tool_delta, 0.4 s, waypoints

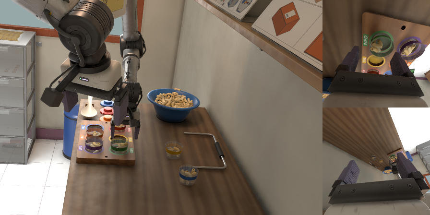R -88 302 677, 9 95 30, -95 0 31, 94. L -53 676 1308, 0 100 0, -99 -1 -12, 78. Base. Camera 775, 5 39 92, 99 -13 0

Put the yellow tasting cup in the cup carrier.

R500500500 L487340489500500500508 B500500500
